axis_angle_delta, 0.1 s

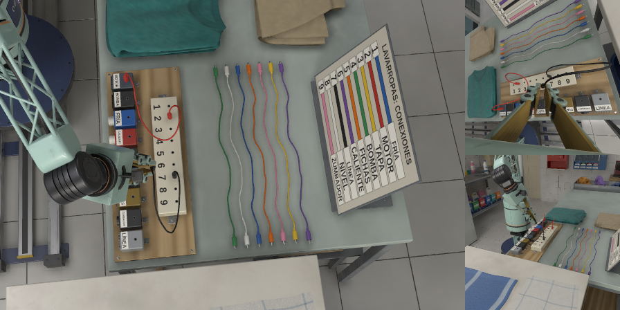R 545 -716 199, 36 33 -87, -27 -86 -44, 11. Base. Camera 644 -1233 1686, 7 33 -94, 99 -11 4

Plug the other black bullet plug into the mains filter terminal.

position: -1.7 -3.3 0.3; rotation: -0.81 -0.18 0.56 9.9; gripper: 0.0
base: 0.0 0.0 0.0
